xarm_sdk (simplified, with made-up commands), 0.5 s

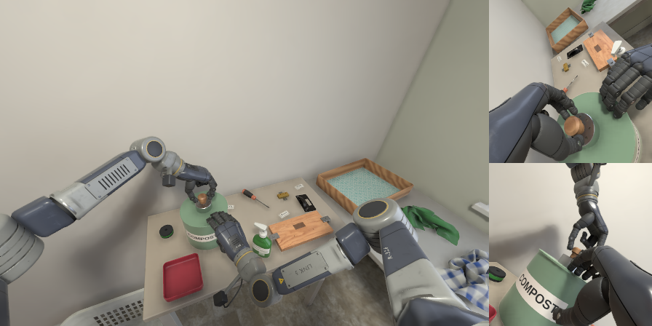R 512 31 116, 72 38 -59, 52 28 81, 62, tips 15 8 125, 21 85 125, 4 86 125, -12 86 122, -27 88 109. L 598 66 191, 0 0 -100, -33 94 0, 32, tips 15 -23 124, 24 -70 125, 6 -70 125, -10 -40 66, -21 -39 60. Base. Camera 119 -12 660, 81 -11 -58, -13 -99 0
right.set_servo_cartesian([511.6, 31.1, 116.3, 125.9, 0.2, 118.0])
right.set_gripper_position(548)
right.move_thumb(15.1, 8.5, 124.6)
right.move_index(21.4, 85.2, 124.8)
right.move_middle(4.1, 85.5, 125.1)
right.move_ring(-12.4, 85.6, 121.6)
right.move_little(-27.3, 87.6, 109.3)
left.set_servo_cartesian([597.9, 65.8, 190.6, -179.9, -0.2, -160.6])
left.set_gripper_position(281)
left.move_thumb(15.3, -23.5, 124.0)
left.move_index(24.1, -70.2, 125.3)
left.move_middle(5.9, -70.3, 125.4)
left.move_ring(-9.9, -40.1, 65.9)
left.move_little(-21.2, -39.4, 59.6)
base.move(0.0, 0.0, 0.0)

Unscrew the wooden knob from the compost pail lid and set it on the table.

right.set_servo_cartesian([511.0, 31.2, 106.2, 127.8, 0.0, 118.1])
right.set_gripper_position(414)
right.move_thumb(15.3, 8.4, 124.6)
right.move_index(21.2, 79.2, 125.8)
right.move_middle(3.7, 69.6, 122.5)
right.move_ring(-12.4, 85.8, 121.6)
right.move_little(-27.2, 87.4, 109.3)
left.set_servo_cartesian([598.9, 66.6, 189.7, -179.8, 0.2, -158.5])
left.set_gripper_position(72)
left.move_thumb(16.4, -44.5, 118.5)
left.move_index(22.1, -58.9, 122.3)
left.move_middle(5.9, -59.3, 121.4)
left.move_ring(-9.9, -40.1, 61.7)
left.move_little(-21.2, -39.4, 56.6)
